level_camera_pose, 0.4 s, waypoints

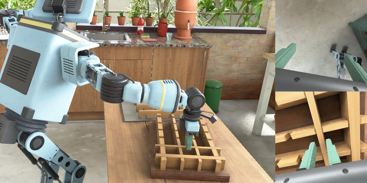R 235 621 996, 0 100 0, -2 0 -100, 24. L -539 465 1980, 0 100 0, 77 0 -63, 110. Base. Camera 706, 2 37 93, 100 -5 0
R559655499500600500498500400024 L365616745500600500577500437110 B500500500

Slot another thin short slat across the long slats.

R556647517500600500499500400024
